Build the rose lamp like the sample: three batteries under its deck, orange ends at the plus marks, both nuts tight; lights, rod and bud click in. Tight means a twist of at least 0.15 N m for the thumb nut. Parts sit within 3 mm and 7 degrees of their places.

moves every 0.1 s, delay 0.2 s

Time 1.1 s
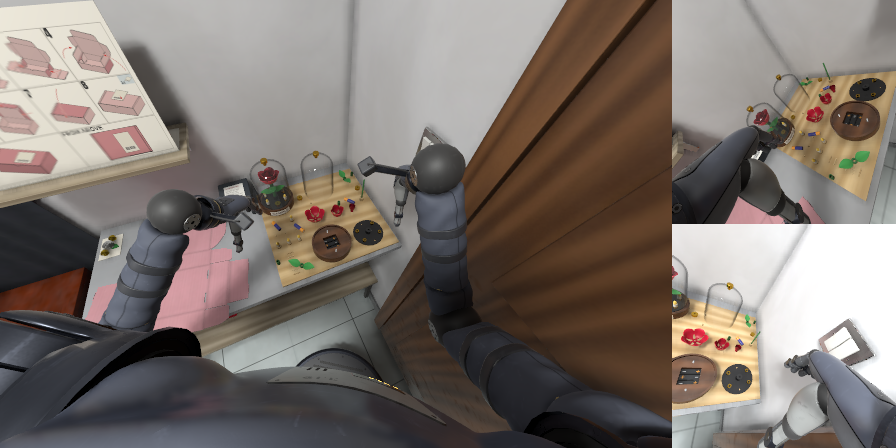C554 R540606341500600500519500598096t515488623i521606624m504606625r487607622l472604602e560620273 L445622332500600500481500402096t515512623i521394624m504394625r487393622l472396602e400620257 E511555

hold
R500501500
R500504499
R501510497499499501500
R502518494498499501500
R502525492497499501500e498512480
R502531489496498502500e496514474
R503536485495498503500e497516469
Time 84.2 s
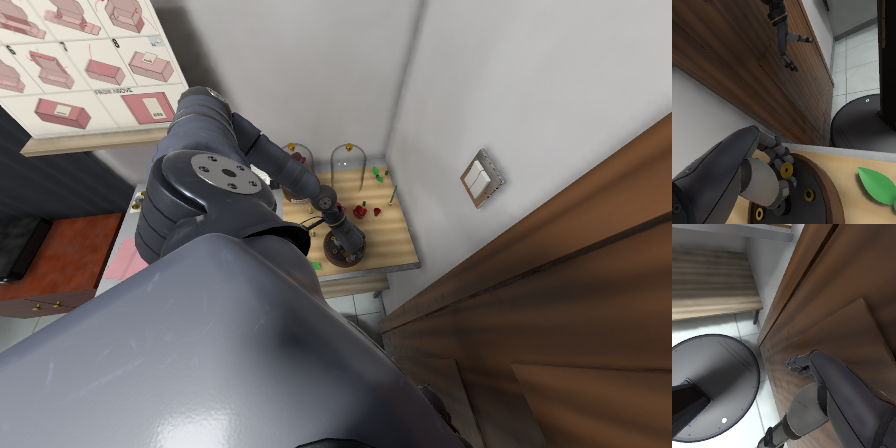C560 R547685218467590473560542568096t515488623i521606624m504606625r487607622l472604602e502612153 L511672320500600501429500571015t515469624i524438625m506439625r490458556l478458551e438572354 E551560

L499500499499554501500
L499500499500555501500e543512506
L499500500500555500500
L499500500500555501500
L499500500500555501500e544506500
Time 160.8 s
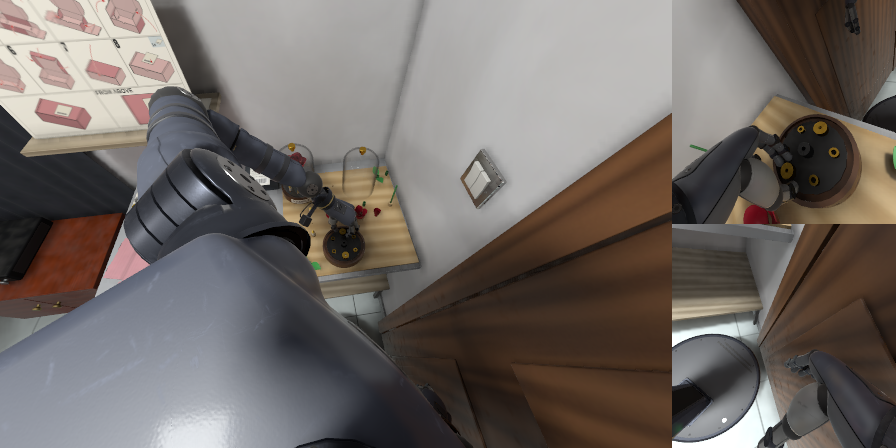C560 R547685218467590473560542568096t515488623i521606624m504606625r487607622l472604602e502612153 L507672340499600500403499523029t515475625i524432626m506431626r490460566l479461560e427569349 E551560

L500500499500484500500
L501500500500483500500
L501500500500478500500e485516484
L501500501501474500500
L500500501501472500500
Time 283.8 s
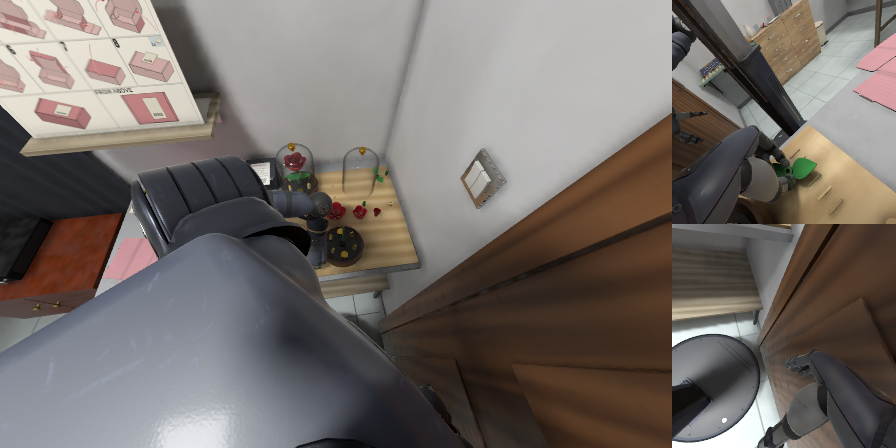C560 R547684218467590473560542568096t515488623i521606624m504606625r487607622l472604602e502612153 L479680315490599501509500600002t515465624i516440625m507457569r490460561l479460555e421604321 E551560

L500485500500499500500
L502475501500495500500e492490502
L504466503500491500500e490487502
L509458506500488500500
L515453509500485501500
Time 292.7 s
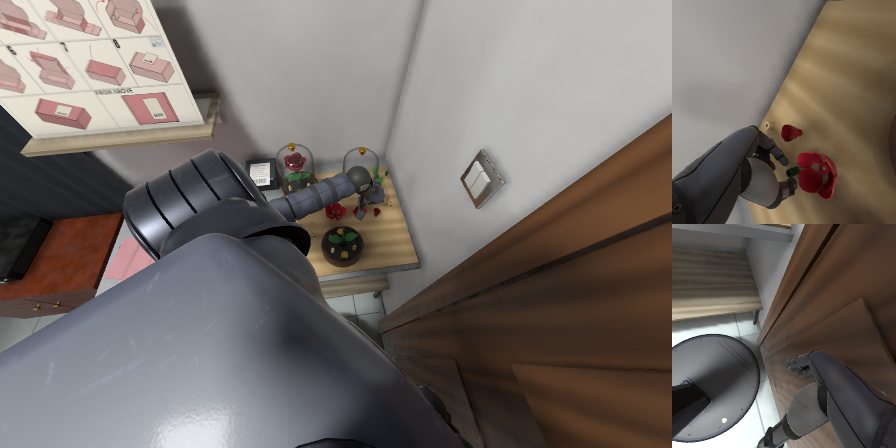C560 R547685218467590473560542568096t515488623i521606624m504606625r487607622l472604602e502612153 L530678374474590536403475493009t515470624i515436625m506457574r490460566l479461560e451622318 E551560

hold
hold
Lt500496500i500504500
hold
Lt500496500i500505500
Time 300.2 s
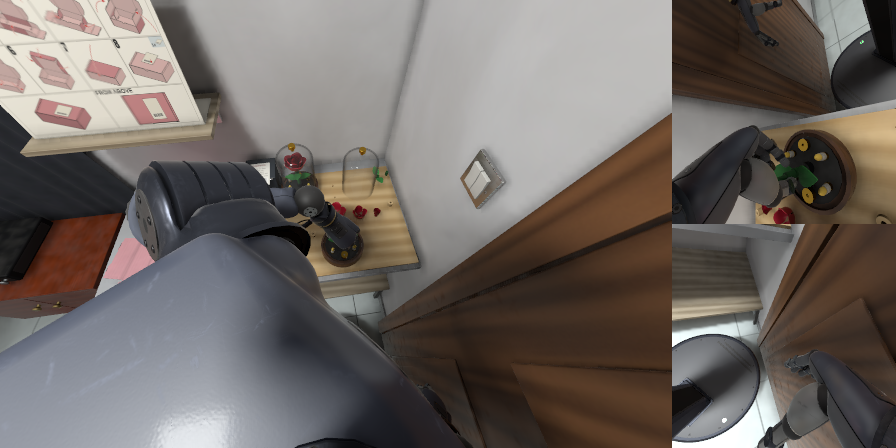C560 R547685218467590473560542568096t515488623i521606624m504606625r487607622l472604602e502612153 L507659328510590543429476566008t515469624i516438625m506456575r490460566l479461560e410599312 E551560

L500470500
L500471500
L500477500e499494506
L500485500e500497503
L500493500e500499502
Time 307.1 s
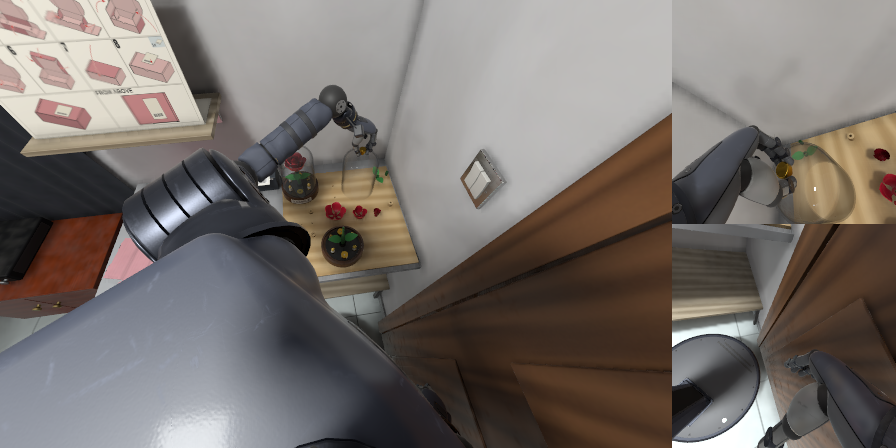C560 R547685218467590473560542568096t515488623i521606624m504606625r487607622l472604602e502612153 L525636397500600500412500452014t515468624i524441625m506438625r490460562l479461556e443604338 E551560

L500497500r500499497l500499498
L500494500
L501490498
L502488494r499499499l500499499
L504487488
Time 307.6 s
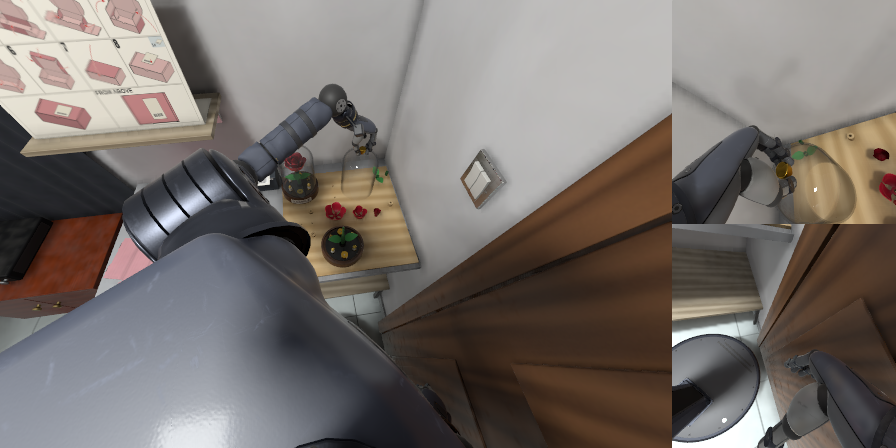C560 R547685218467590473560542568096t515488623i521606624m504606625r487607622l472604602e502612152 L524635397500600500412500452014t515468624i524441625m506438625r491459558l479460553e443604338 E551560

L505490484
L505495484r500499499l500499499
L505498487
L503502492
L501504497
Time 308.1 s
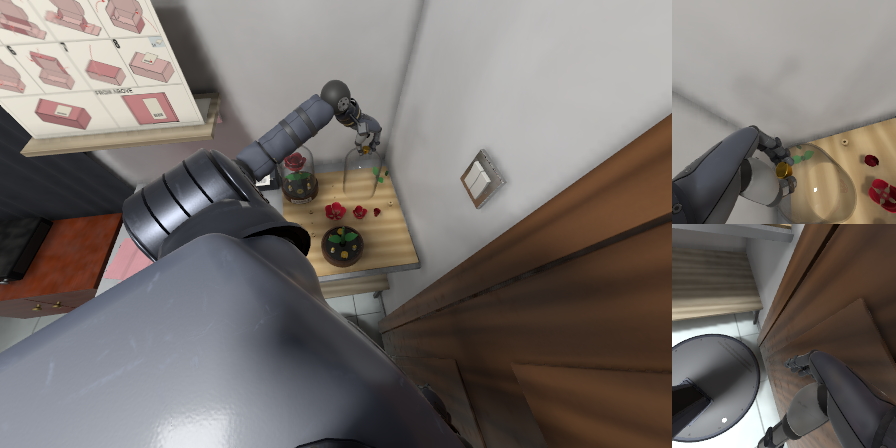C560 R547685218467590473560542568096t515488623i521606624m504606625r487607622l472604602e502612153 L526630391500600500412500452014t515468624i524441625m506438625r490458557l479459552e442604337 E551560

L500503499
hold
hold
hold
hold
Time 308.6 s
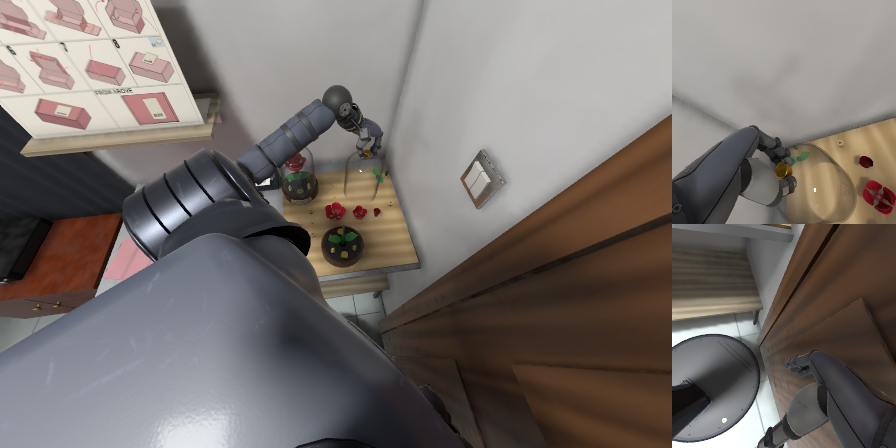C560 R547685218467590473560542568096t515488623i521606624m504606625r487607622l472604602e502612153 L527632389500600500412500453014t515468624i524441625m506438625r490458556l478458551e442605336 E551560

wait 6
L500502500
L500504500
L500506499
L500506500
L500505500
L500503500
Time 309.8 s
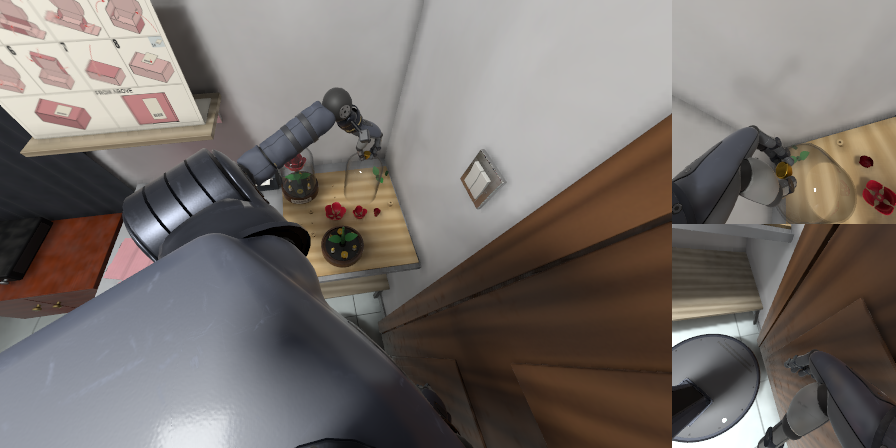C560 R547685218467590473560542568096t515488623i521606624m504606625r487607622l472604602e502612152 L527633389500600500412500453014t515468624i524441625m506438625r490458556l478458551e442605336 E551560

L500501499
L500501499t502488497i498506498m500506498
Lt501496499i499502499m500502499
Lt500501500i500499500m500499500
Lt500502500i501498500m500498500
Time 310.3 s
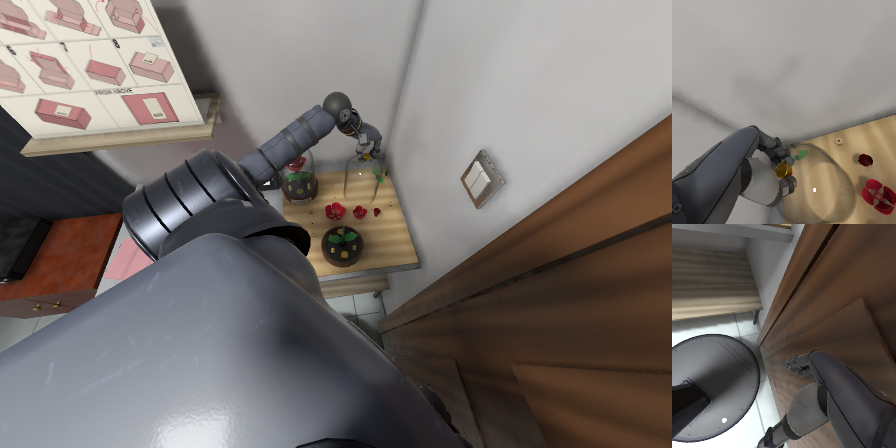C560 R547685218467590473560542568096t515488623i521606624m504606625r487607622l472604602e502612153 L527636389500600500412500453014t515468624i524441625m506438625r490458556l478458551e442606335 E551560

Lt499503500i500497500m500496500
Lt500503500i500496500m500495500
Lt499508500i500490500m500493500r500500503l500500503
Lt500508499i500491500r500501504l500501503
Lt499507499r500502507l501502506
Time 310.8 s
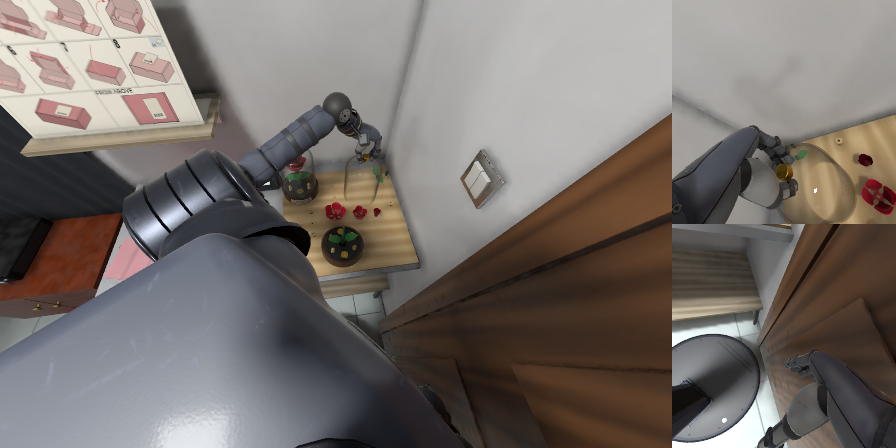C560 R547685218467590473560542568096t515488623i521606624m504606625r487607622l472604602e502612153 L527636389500600500412500452022t515473625i524437625m506434625r490458556l478458551e442606335 E551560

Lt500501500
Lt500498500r500501505l500500503
Lr500500502l500500502
Lt500498500r500500502
hold
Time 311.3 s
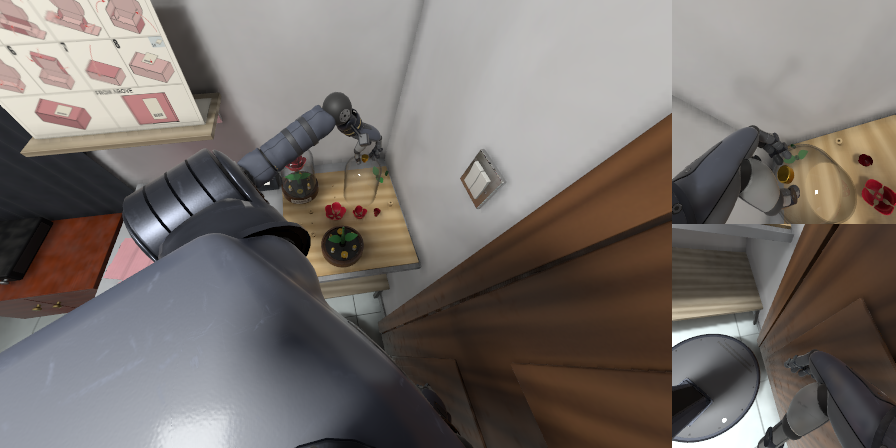C560 R547685218467590473560542568096t515488623i521606624m504606625r487607622l472604602e502612153 L527636389500600500412500452036t515480624i524429625m506429625r490460564l479460557e442606335 E551560

Ll500501501
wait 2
L500495500
L500490500
L500483500
L500480500
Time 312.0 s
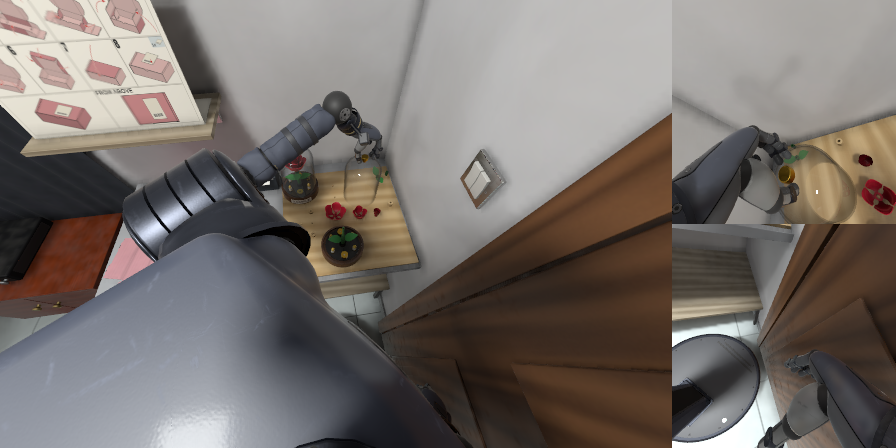C560 R547685218467590473560542568096t515488623i521606624m504606625r487607622l472604602e502612153 L527634389500600500412500452034t515478624i524428625m506429625r490460566l478461559e442606336 E551560

L500482500
L500487499
L500493500
L500498500
hold
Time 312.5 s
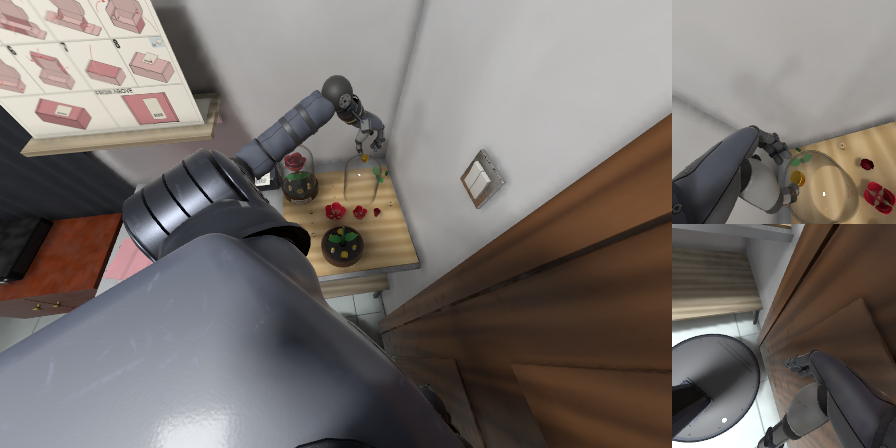C560 R547685218467590473560542568096t515488623i521606624m504606625r487607622l472604602e502612153 L527626389500600500412500452034t515478624i524428625m506429625r490460566l478461559e442603338 E551560

hold
Lt500501501i499498501
Lt500508502i498490502m500508496
Lt500520502i496478502m499524477
Lt500529499i495472498m500525462
Lt500526497i496477496m499516461
Lm500506475
Lt500507498i496495498m501501488
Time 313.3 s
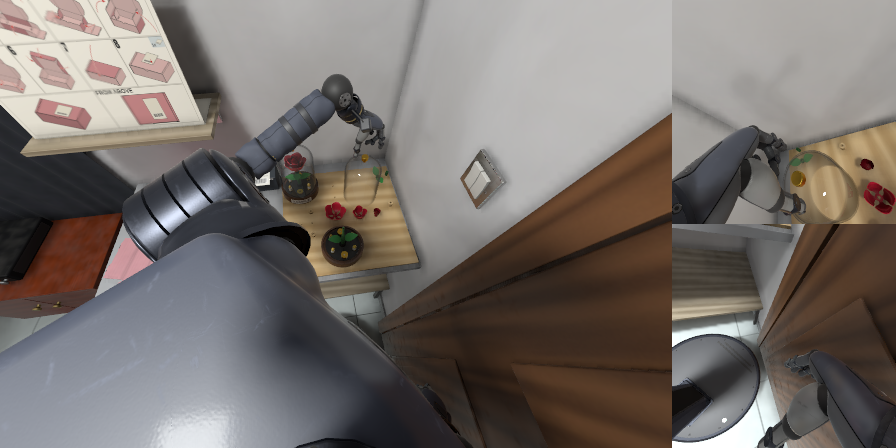C560 R547685218467590473560542568096t515488623i521606624m504606625r487607622l472604602e502612153 L527626389500600500412500453058t515501626i520403627m505454595r490460566l478461559e442603339 E551560

Lm501501494
Lm501500496
hold
hold
L503498505497499498500t500493501i500514502
L507496510494499497500t500489501i500518502
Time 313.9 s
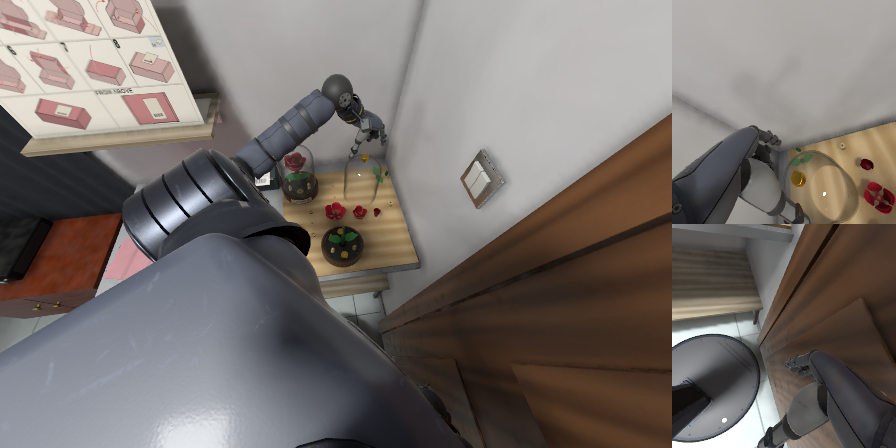C560 R547685218467590473560542568096t515488623i521606624m504606625r487607622l472604602e502612153 L527626389500600500412500453072t515512623i515395624m506457575r490460566l478461559e442603339 E551560

L513498518491499496500t500488501i500516501
L519502526488498494500t500487500i500512500
L524506534484497492500t500488500i500512500
L527509537483497491500t500487500i500512500
L525511534484497492500t500488500i500512500
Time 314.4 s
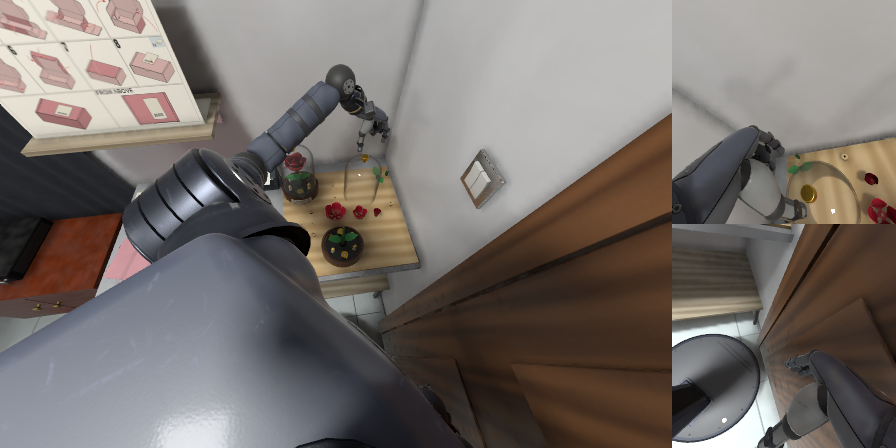C560 R547685218467590473560542568096t515488623i521606624m504606625r487607622l472604602e502612153 L533625396506599487413499451048t515499624i515414625m506457574r490460566l478461559e451602343 E551560

L521512528487498493500t500489500i500512500
L514510519491498495500t500490500i500505500
L508509511494498496500t500491500i500505500
L503505505497499498500t500497500i500502500
L500502501t501495499i501510498m500500499r500500499
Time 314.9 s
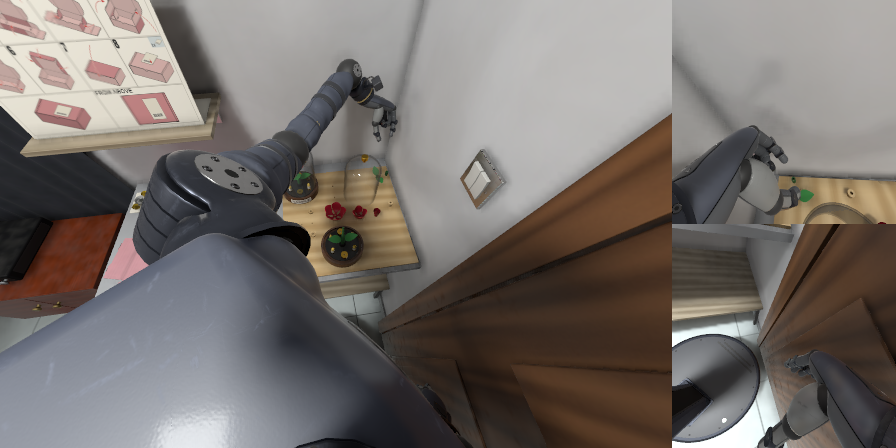C560 R547685218467590473560542568096t515488623i521606624m504606625r487607622l472604602e502612152 L545630411520590461415496448022t515481624i515432626m506457574r490460566l478461559e475594351 E551560

Lt500498500i500502500m499500500r500500501
Lt500496500
Lt500492498i500506498m500500499r500500499l501500499
R500503500e500503500 L500503500t500497499i500502499m501500500r500500499l501500500e500504499
R500509500e500509500 L500509500t499500500i499497500r499500500e500510500
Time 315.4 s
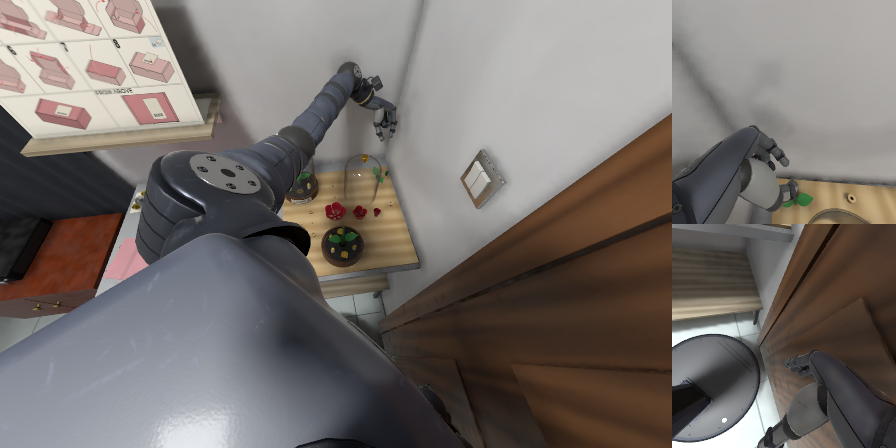C560 R547685218467590473560542568096t515488623i521606624m504606625r487607622l472604602e502612153 L546632412522588458415496447013t515474624i516436625m506457574r490460566l478461559e478592352 E551560

R500515500e500516500 L500515499m500500501r500500501l500500501e500516500
R500520500e500520500 L500520500e500520500
R500525500e500522501 L500525500t500500501e501522500
R500526500e501522501 L501526500e501522499
R500523500e500521500 L500522500e501521500
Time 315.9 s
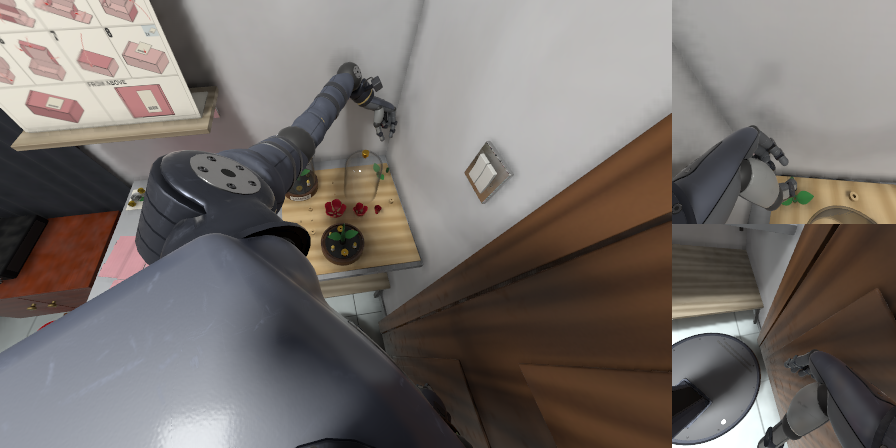C560 R547685218467590473560542568096t515488623i521606624m504606625r487607622l472604602e502612153 L546632412522588458415496447011t515472624i515435625m507457574r490460566l479461560e478592351 E551560

R500520500e500520500 L500520500e500520500
R500520500e500520500 L500520500e500520500
R500520499e500520500 L500520500e500520500
R500520500e500520500 L500520500e500521500
R500520500e500520500 L500520500e500521500
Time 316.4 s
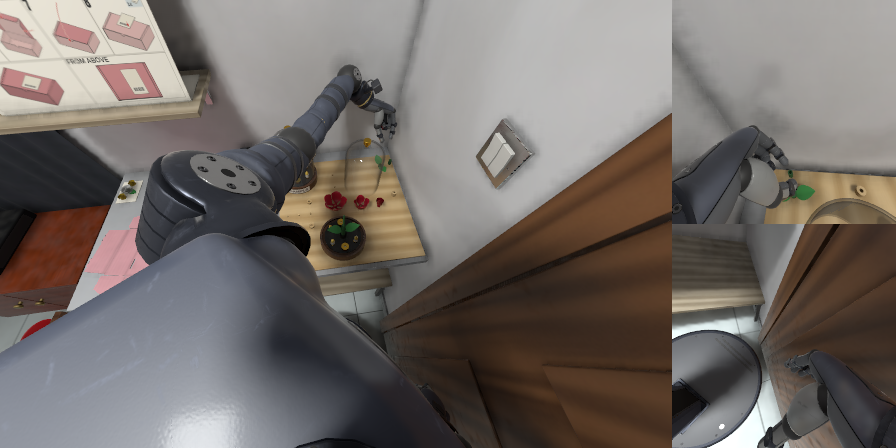C560 R547687218467590473560542568096t515488623i521606624m504606625r487607622l472604602e503612153 L546634412522588458415496447011t515471625i515435625m506457574r490460566l479461560e479592351 E551560

R500520500e500520500 L500519500e499520500
R500519500e500520500 L500518500e499520500
R500520500e500520500 L500520500e500520500
R500519500e500520500 L500520500e500520500
R500519500e500520500 L500519500e500520500
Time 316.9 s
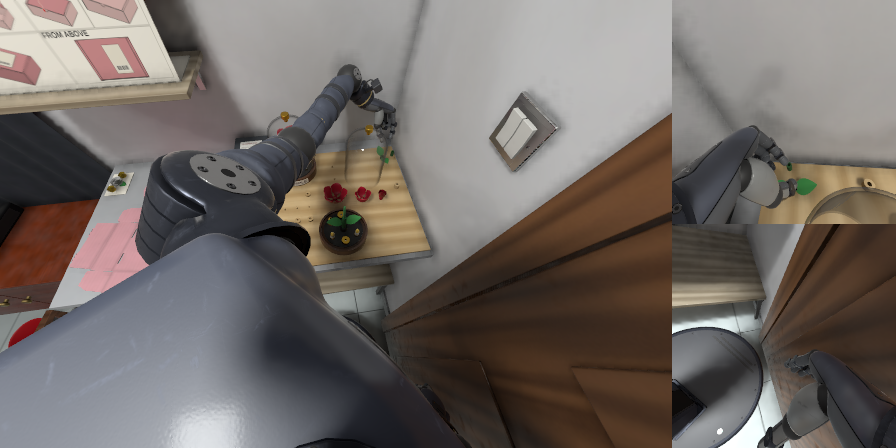C560 R547686218467590473560542568096t515488623i521606624m504606625r487607622l472604602e502612153 L546633412522588458415496447011t515471625i515435625m506457574r490460566l479461560e478592351 E551560

R500517500e499520499 L500517500e499520500
R500513499e499518499 L500512500e499518500
R500506499 L500506500
hold
hold
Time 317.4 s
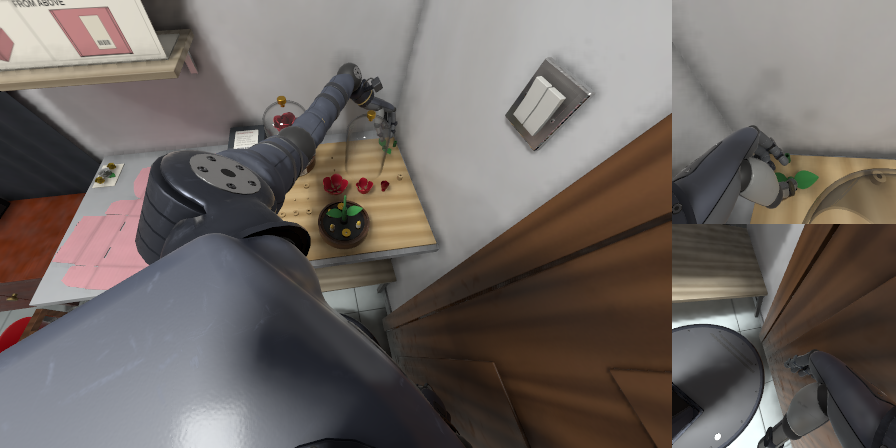C560 R547685218467590473560542568096t515488623i521606624m504606625r487607622l472604602e502612153 L546632412522588458415496447011t515471625i515435625m506457574r490460566l479461560e478592351 E551560

L500501499
hold
hold
hold
hold
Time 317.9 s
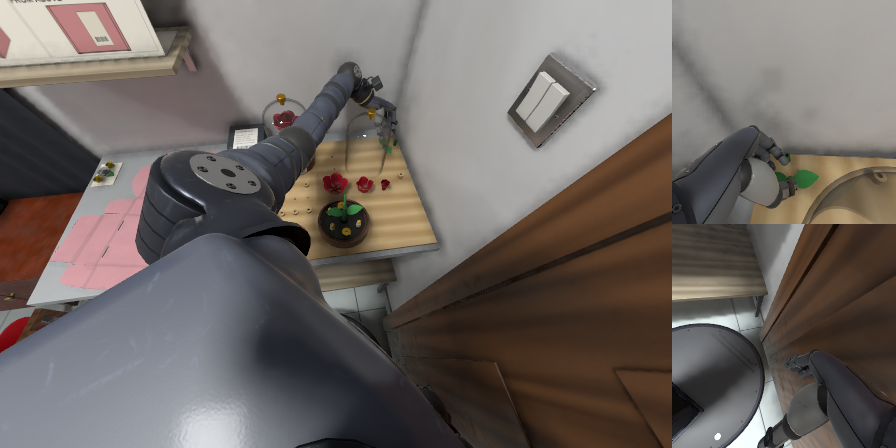C560 R547685218467590473560542568096t515488623i521606624m504606625r487607622l472604602e502612153 L546632412522588458415496447011t515471625i515435625m506457574r490460566l479461560e478592351 E551560

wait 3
L500505500
L499511500
L500514500
L500515501
L500513500
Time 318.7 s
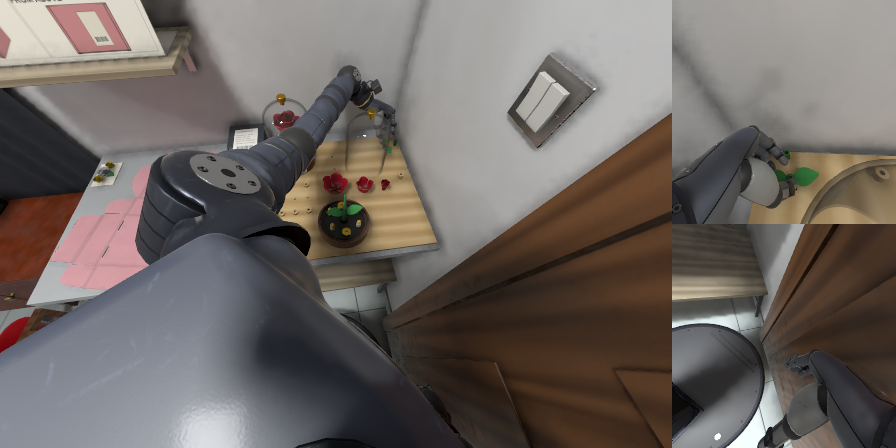C560 R547685218467590473560542568096t515488623i521606624m504606625r487607622l472604602e502612153 L546635412522588458415496447011t515471625i515435625m506457574r490460566l479461560e479592351 E551560

L500511499
L500508500
L500504500
L500502500
hold
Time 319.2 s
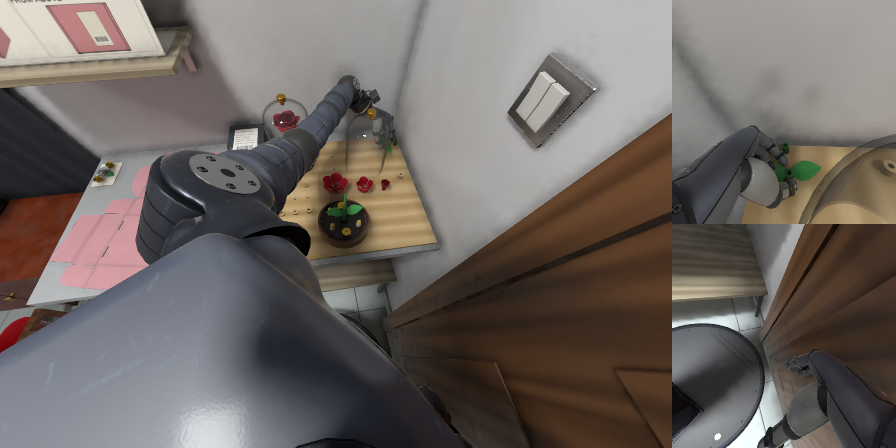C560 R547685218467590473560542568096t515488623i521606624m504606625r487607622l472604602e502612153 L546641412522588458415496447011t515471625i515435625m506457574r490460566l479461560e480593351 E551560

hold
Lt500495500i500502501
Lt500494500i500503501
Lt500494499i500504500
Lt500494500i501507500
Lt500495500i501507500
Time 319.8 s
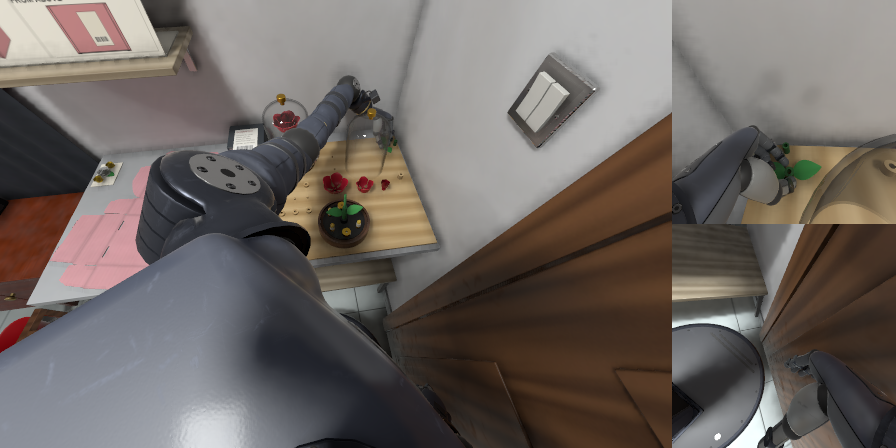C560 R547685218467590473560542568096t515488623i521606624m504606625r487607622l472604602e502612153 L546641413522588459415496447006t515467625i515436626m506457574r490460566l479461560e481593351 E551560

Lt500501500i500503499
Lt501496498i501506497m500500499r500500499l500500499
Lt501494497i501507497m500500497r500500497l501500497
Lt501493498i501506499
Lt500494499i500505499m500500497r500500497l501500497
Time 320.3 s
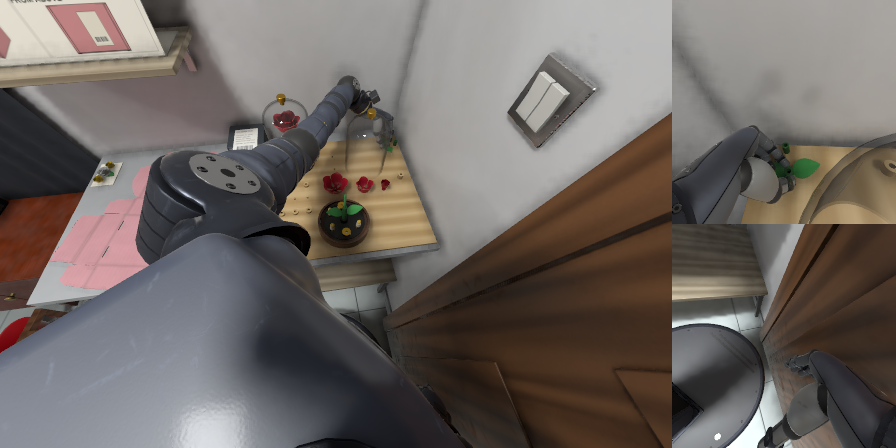C560 R547685218467590473560542568096t515488623i521606624m504606625r487607622l472604602e502612153 L546641413522588458415496447003t515466624i516440625m506456574r490460566l479461559e481593351 E551560

Li501505499m500500497r500500497l500499498
Li501506498m500500497
Lt501493498m500500497r500499498l500499499
Lm500500497r500499498l500499498
R500497500 L500497500
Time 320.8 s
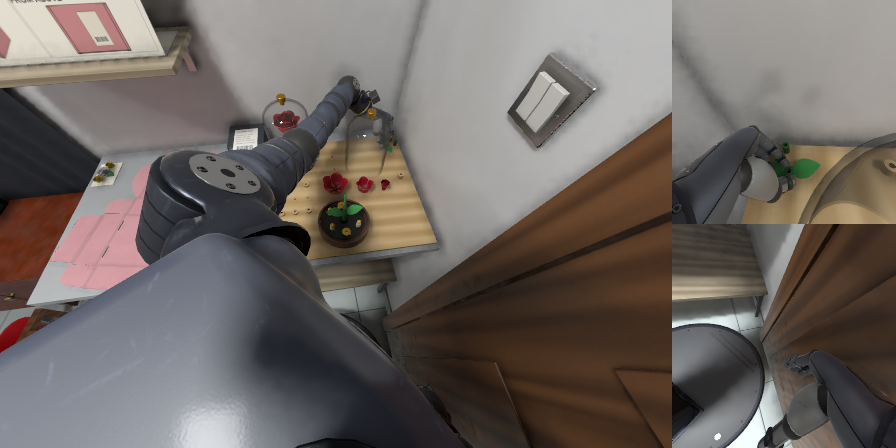C560 R547685218467590473560542568096t515488623i521606624m504606625r487607622l472604602e502612153 L546641413522588458415496447002t515465625i516440626m507456569r490460561l479460555e481593351 E551560

R500491500e500492500 L500492500e501490501
R500484500e500484500 L500484500t501495499r499499499e501481501
R500480500e500479500 L500478500500500500500i501505499e501477501
R500476500e500479500 L500474499t500496499m500500501r500499500l500500501e500478501
R500474500e499478500 L500473500t500495498r500500501e499478501
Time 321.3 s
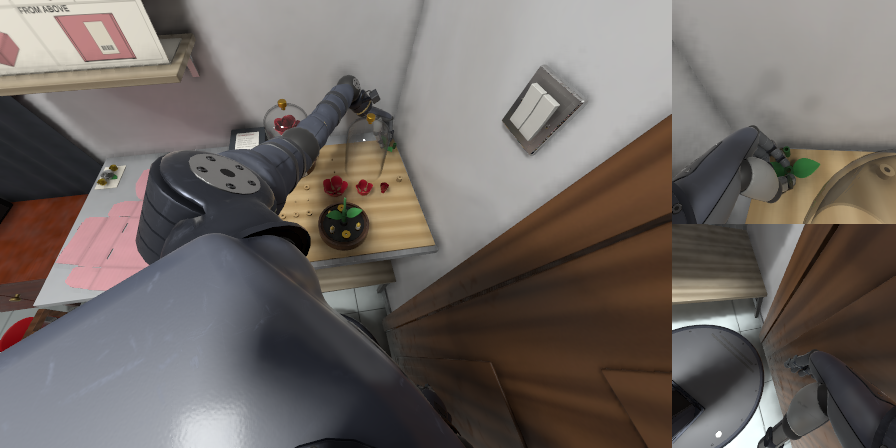C560 R547684218467590473560542568096t515488623i521606624m504606625r487607622l472604602e502613152 L546641412522588458415496447002t515465625i516440626m507456567r490459559l479459554e480594351 E551560

R500477500e500479500 L500477500e500478500
R500478500e500479500 L500478500e500478500
R500478500e500479500 L500479499e500478500
R500479500e500478500 L500479500e501478500
R500479500e500478500 L500478500e501478500
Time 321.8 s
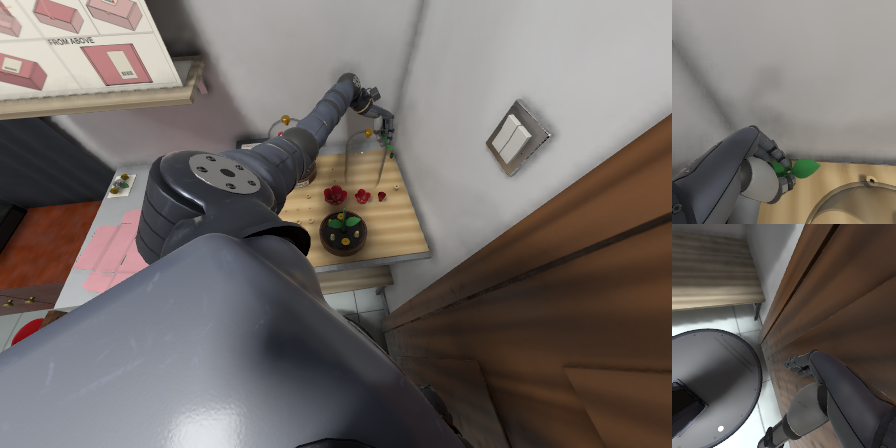C560 R547683218467590473560542568096t515488623i521606624m504606625r487607622l472604602e502613152 L546639412522588458415496448002t515465624i516439626m507456568r490459560l478459554e480594351 E551560

R500477500e500478500 L501477500e500478500
R500479500e500479500 L500479500e500478500
R500479499e500479500 L500479500e500478500
R500479500e500479500 L500478500e500479500
R500480500e500479500 L500479500e500479500
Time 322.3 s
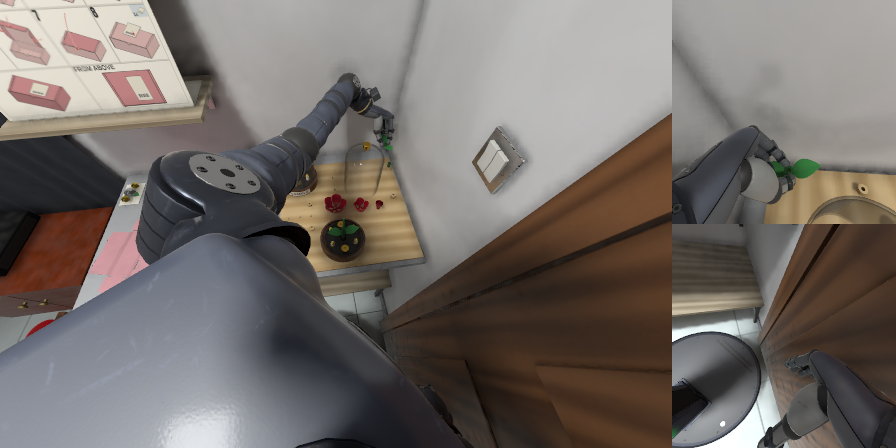C560 R547683218467590473560542568096t515488623i521606624m504606625r487607622l472604602e502613152 L546639413522588458415496447002t515465624i516439626m507456568r490459560l478459555e480594351 E551560

R500482500e500480500 L500482499e501479500
R500486500e501481501 L500487499t502495499e502480500
R500493500e501489500 L500493500e502488500
R500498500
hold
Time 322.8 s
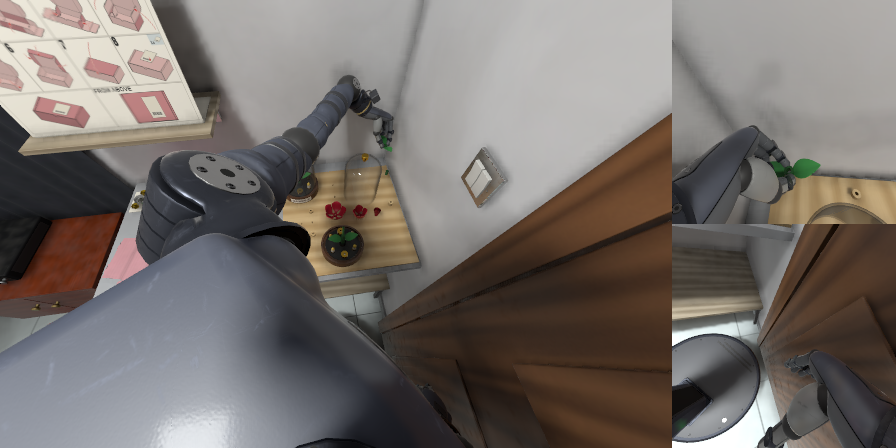C560 R547685218467590473560542568096t515488623i521606624m504606625r487607622l472604602e502613153 L546641412522588458415496447002t515465624i516439626m507456568r490459560l478459555e481593351 E551560

L500499500
hold
hold
L501492496500501500500
L502485492
L503482481500501500500
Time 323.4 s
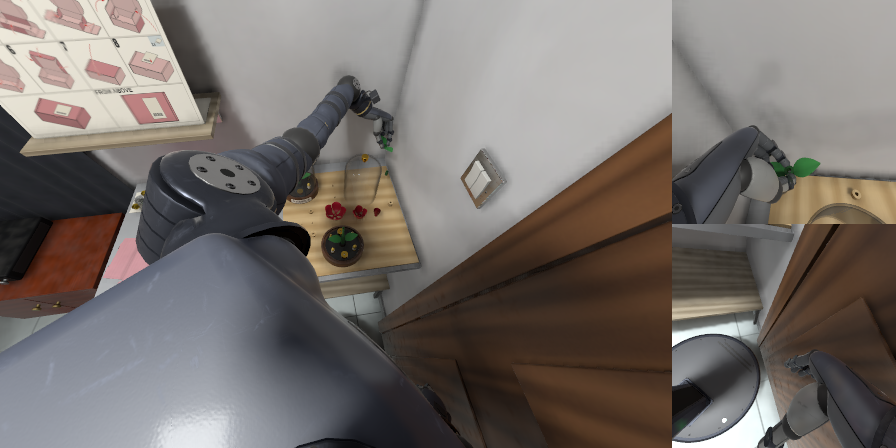C560 R547685218467590473560542568096t515488623i521606624m504606625r487607622l472604602e502612153 L546641412522588458415496447002t516465624i516439626m507456568r490459560l478459555e481593351 E551560

L504482467500502500500
L502484454500503500500
L499487445499503500500
L495492442499503500500
L490495442499504500500
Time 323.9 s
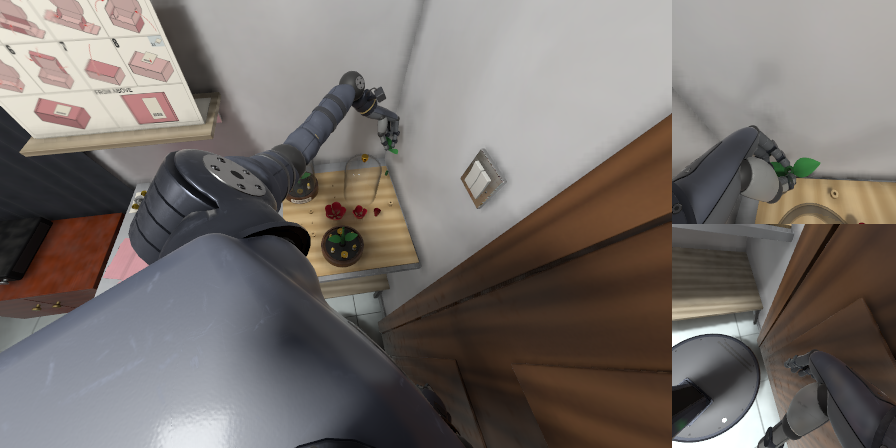C560 R547685218467590473560542568096t515488623i521606624m504606625r487607622l472604602e502612152 L547632399520589458413496450002t516465624i516439626m507456568r490459560l478459555e470602345 E551560

L485498443499504499500t500494498i500506498
L481500444500503499500r500500499
L476502446500503500500i501507498m500500499l501500499
L472503449499504500500
L467505452499504500500
